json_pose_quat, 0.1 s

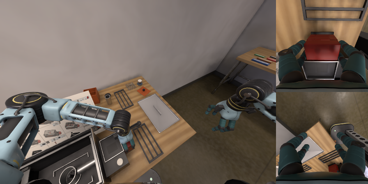R 353 -389 219, 0 0 -100, -99 12 0, 74, tips 19 -45 131, 19 45 131, -19 45 131, -19 -45 131. L 297 66 108, 0 1 -100, -87 -49 0, 82, tips 19 49 131, 19 -49 131, -19 -49 131, -19 50 131. Base. Head 0 47. Camera 133 -1 670, 68 0 -73, 0 -100 0
{"right": {"position": [0.353, -0.389, 0.219], "rotation": [0.002, -0.662, 0.749, 0.002], "gripper": 0.074, "thumb": [0.019, -0.045, 0.131], "index": [0.019, 0.045, 0.131], "middle": [-0.019, 0.045, 0.131], "ring": [-0.019, -0.045, 0.131]}, "left": {"position": [0.297, 0.066, 0.108], "rotation": [0.005, -0.863, 0.505, 0.005], "gripper": 0.082, "thumb": [0.019, 0.049, 0.131], "index": [0.019, -0.049, 0.131], "middle": [-0.019, -0.049, 0.131], "ring": [-0.019, 0.050, 0.131]}, "base": [0.000, 0.000, 0.000], "head": [0.001, 0.820]}

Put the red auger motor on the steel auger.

{"left": {"position": [0.297, 0.066, 0.105], "rotation": [0.005, -0.863, 0.506, 0.004], "gripper": 0.067, "thumb": [0.019, 0.033, 0.131], "index": [0.019, -0.021, 0.130], "middle": [-0.019, -0.022, 0.130], "ring": [-0.019, 0.021, 0.130]}}
